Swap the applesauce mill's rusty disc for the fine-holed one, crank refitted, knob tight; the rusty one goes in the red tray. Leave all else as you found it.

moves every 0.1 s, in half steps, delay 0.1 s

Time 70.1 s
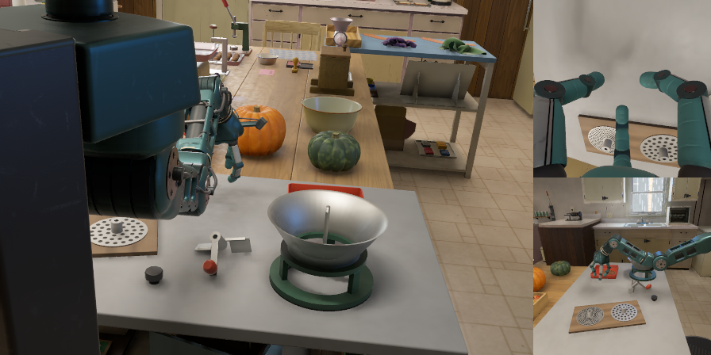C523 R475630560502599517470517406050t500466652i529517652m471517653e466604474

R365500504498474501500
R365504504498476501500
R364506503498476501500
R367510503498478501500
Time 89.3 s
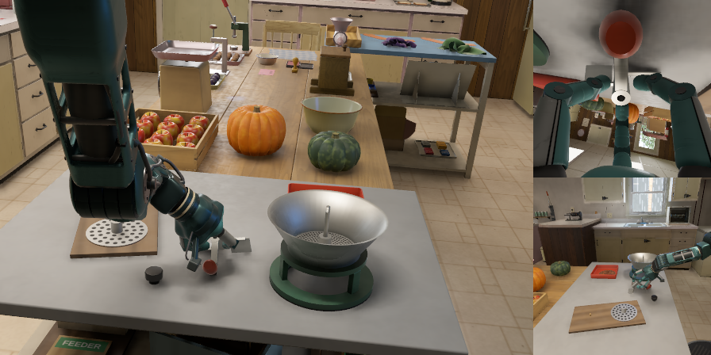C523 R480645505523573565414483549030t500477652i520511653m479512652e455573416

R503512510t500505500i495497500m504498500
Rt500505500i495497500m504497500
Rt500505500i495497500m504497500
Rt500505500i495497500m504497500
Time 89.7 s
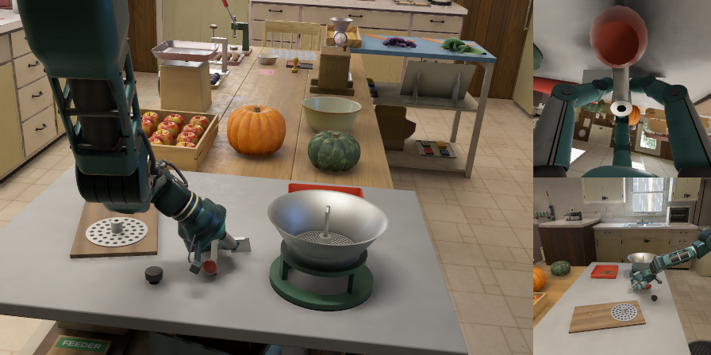C523 R481647506523573565415483549020t500482653i515509653m483510653e455572419

Rt500501500i498499499m501499500
Rt500510495i486492492m513493493
Rt500520489i475485482m524486484
Rt500526484i467481474m531482476
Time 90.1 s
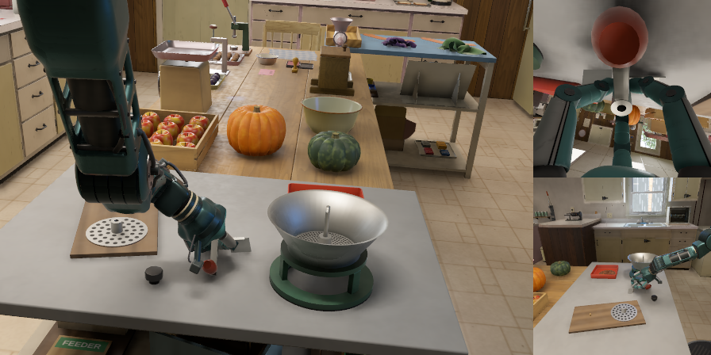C523 R481647506523573565415483549016t500483653i514508653m485509652e455572418

hold
Rt500520489i474485482m524486484
Rt500518490i477487484m521488486
hold
R500496500
R500486500
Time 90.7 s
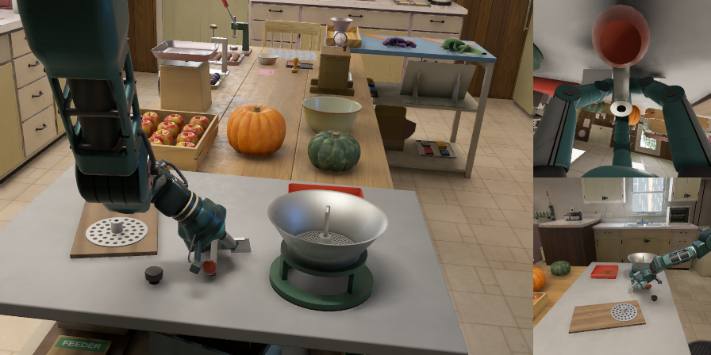C523 R481647506523573565415483549015t500484652i513508652m486508652e455572419

R500468500499498498500
R503438501493494495500
R508412498484488493500
R519388496474480490500t500520489i475485483m521487486
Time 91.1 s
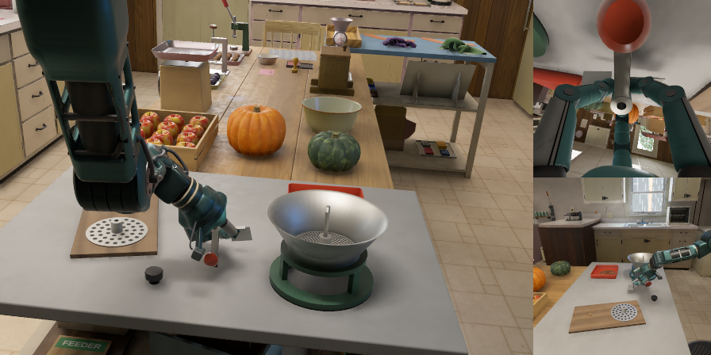C523 R481638506522574563413486547015t500483652i513508652m486508651e455573415

R532380491464472485500t500522487i473484480m524486484
R548378492459466484500t500525485i470482476m527484480
R563388486457462485500t500526484i469481475m528483479
R579398481454458487500i469481475
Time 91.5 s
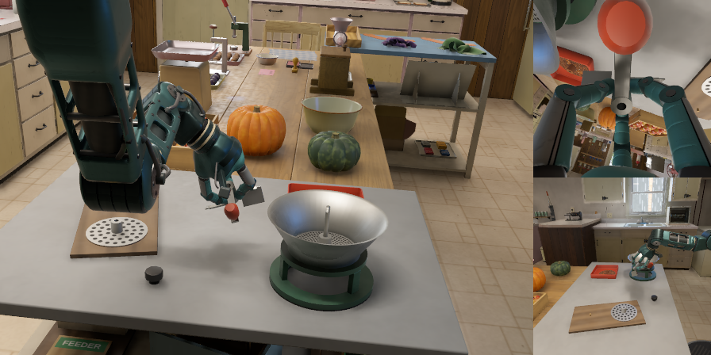C523 R490612503518588544404506526015t500484652i513508652m486508651e459572417

R592412476453456490500i469481475
R603428475452454492500
R611444470454454496500
R618468469458456498500
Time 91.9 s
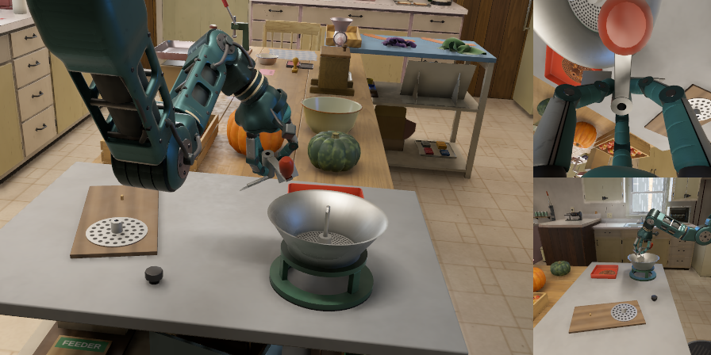C523 R507598498513597521401514496015t500484652i513508652m486508651e466568424

R619490468462458501500
R603520470469464501500
R580540476476474502500i469481475m528484480
R547548485485484502500i469481475
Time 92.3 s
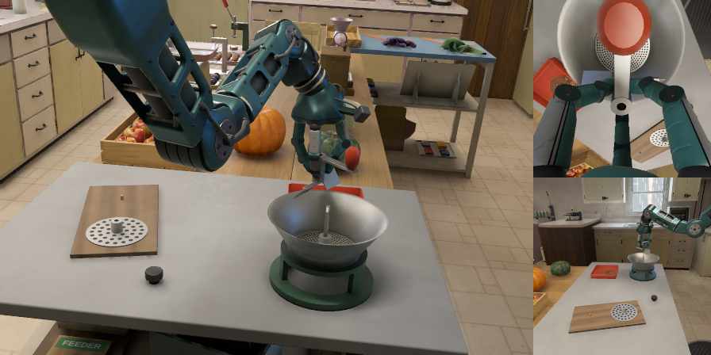C523 R529599491508600499406507467015t500484652i513508652m486508651e479562429

R519538494493490499500i469481475
R502524499i469481475
Ri469480475
Ri469480475
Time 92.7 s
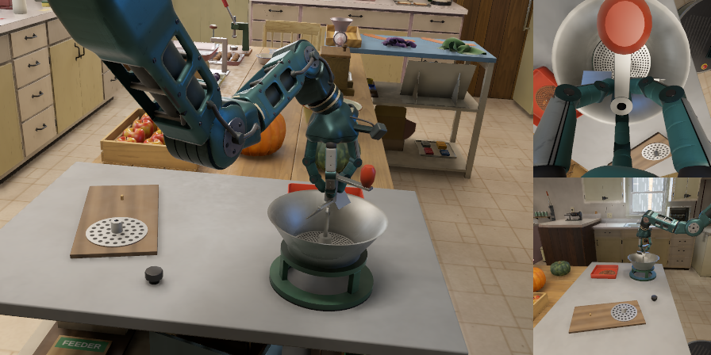C523 R534606490507600495408505461015t500484652i513508652m486508651e482561428

Ri469480475
Ri470480475
R498504501i470480475
R498508501498500501500i470480475
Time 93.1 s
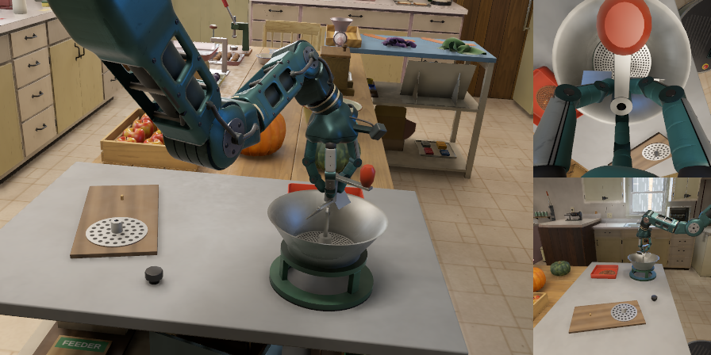C523 R534606490507600495408505461015t500484652i513507652m486508651e482561428

R497510499i470480475
R498508501i470480475
R498510501i470480475
R500508500i470480475m527483481
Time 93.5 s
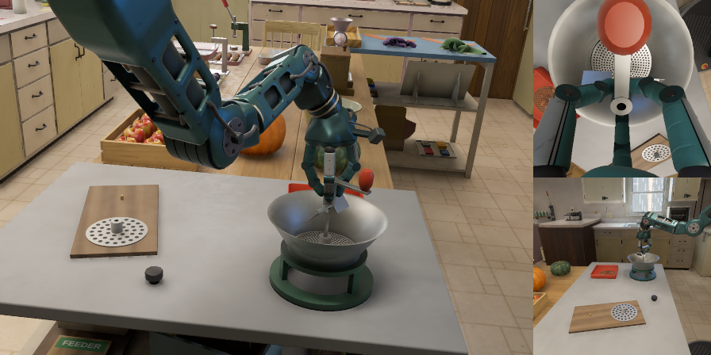C523 R533609490507600494408504461015t500484652i513507652m486508651e482561428

R500506500i470480475
R500506500i470480475
R500508500i470480475
R499506498i470480475
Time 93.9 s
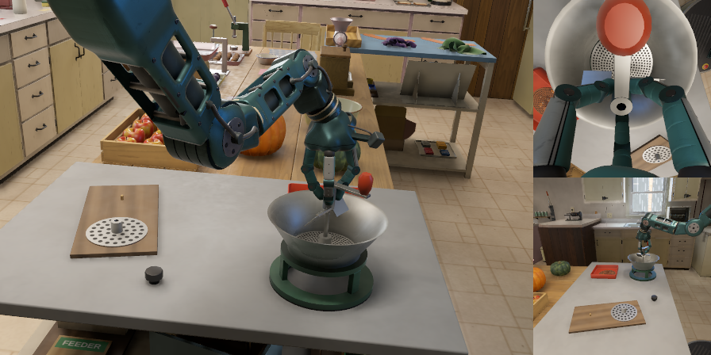C523 R533610490507600494408504461015t500484652i513507652m486508651e482561428

R499504498i470480475m527483481
Ri470480475m527483481
Ri470479475m527483481
Ri470479475m527483481
R500500500i470479475m527483481
R500510500i470479475m527483481
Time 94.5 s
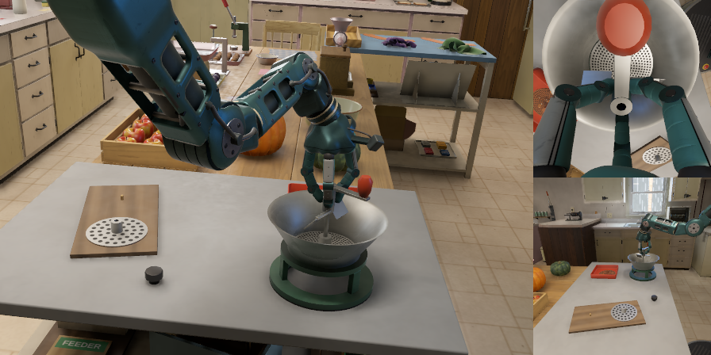C523 R533611490507600494408504461015t500484652i513507652m486508651e482561428

R500524500i470479475m527483481
R499540498i470479475m527483481
R499548498i470479475m527483481
R499544498i470479475m527483481
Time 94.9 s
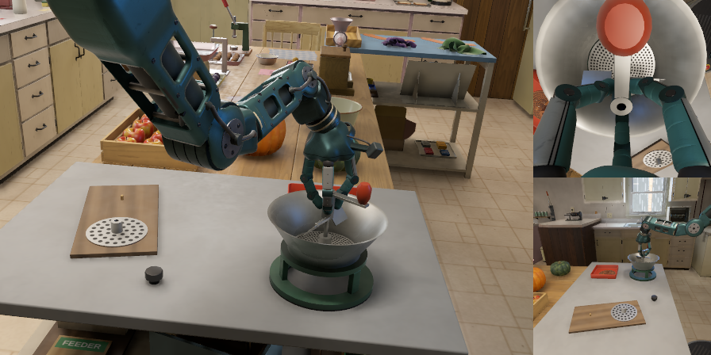C523 R533616490507600494408504461015t500484652i513507652m486508651e482561428

R500532500i470479475m527483481
R500522500t501526483i470479474m527483481
R500516500i470479474m527483481
R500508500i470479475m527483481
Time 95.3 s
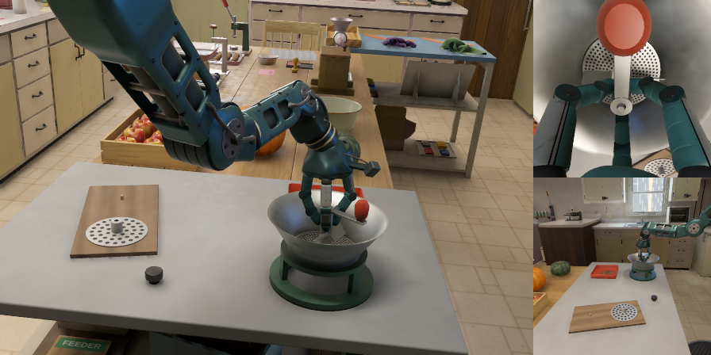C523 R533624490507600494408504461015t500484652i513507652m486508651e482561428

Ri470479474m527483481
Rt501526484i470479474m527483481
Ri470479474m527483481
R499500498t500520489i476483482m521487487
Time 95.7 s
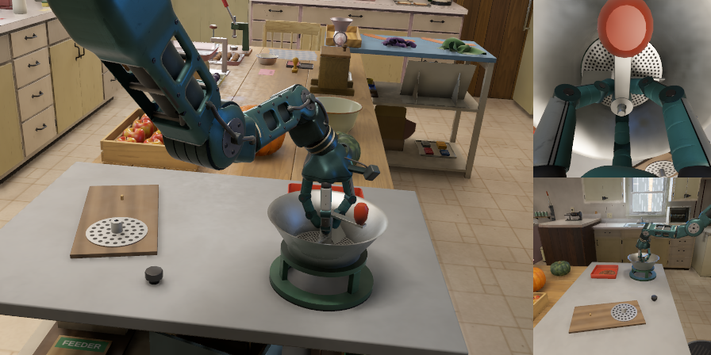C523 R533625490507600494408504461015t500484652i513507652m486508651e482561428

Rt500507497i491494496m508495497
R500498500t500499500i501500500m499500500
Rt500499500
R500496500t500499499i501501499m499501499
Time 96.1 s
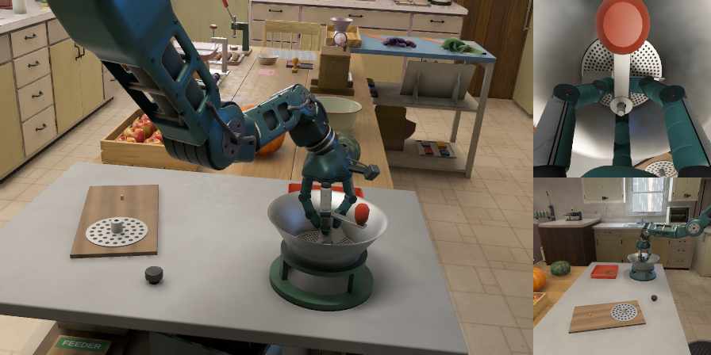C523 R533625490507600494408504461019t500482652i515508653m485509652e482561428

R499484498t500499499i501501499m499501499
R499468498t500495499i506503499m495503500
R500442500t500487500i511506500m489506501
R500420500t500484501i514508500m486508501
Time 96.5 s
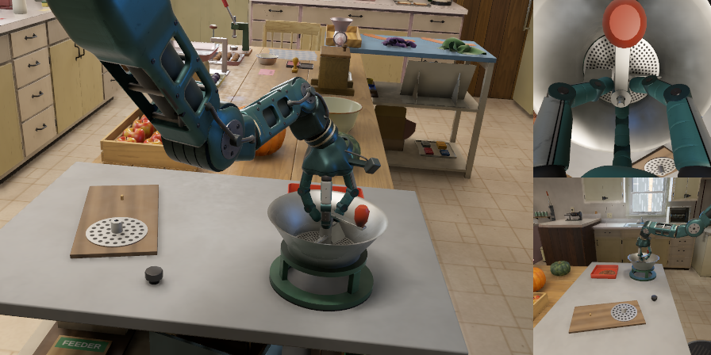C523 R533620490507600494408504461027t500478651i518510652m481511651e482561428

R497416499t500487501i513508501m488507501
R487428498498496501500
R457454497497490504500
R424480492496484505500i502501500
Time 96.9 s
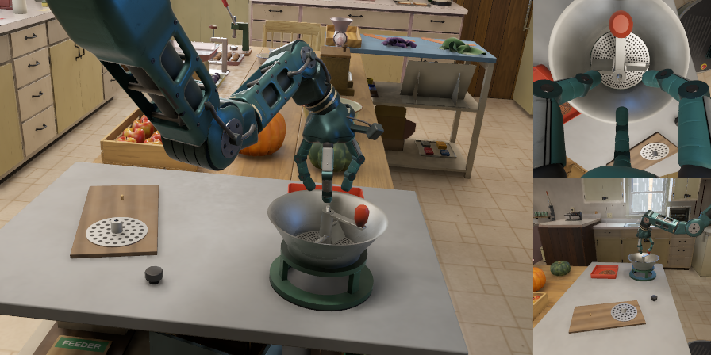C523 R532604489507600494409504459058t500462653i532519653m468518653e482561428

R394506486494476506500
R378522483492470507500
R372534484491464509500
R374540483491460509500
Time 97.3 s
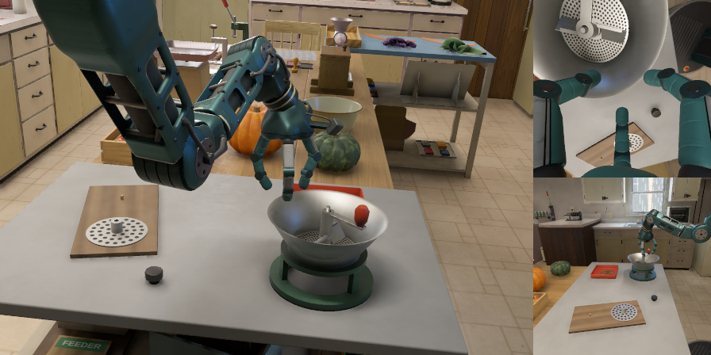C523 R510606487504600491417499444059t500462653i533519653m468519653e473567424

R377548484492458511500
R379552485493456513500
R382554486493456513500
R384558485493458513500
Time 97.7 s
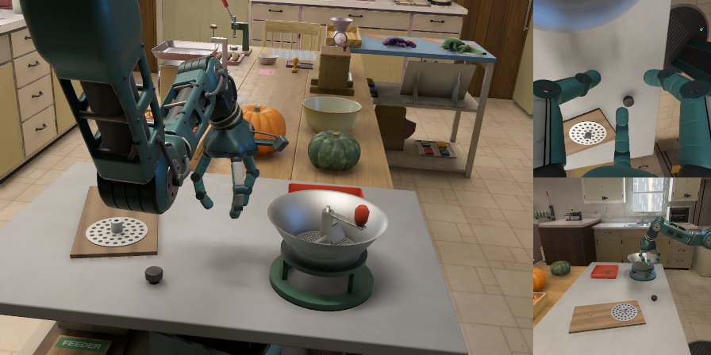C523 R484616484500599487439490422059t500462653i533519653m468519653e463573416

R387566485495462512500
R394572486496464514500
R405580486497468511500
R422582491499476510500
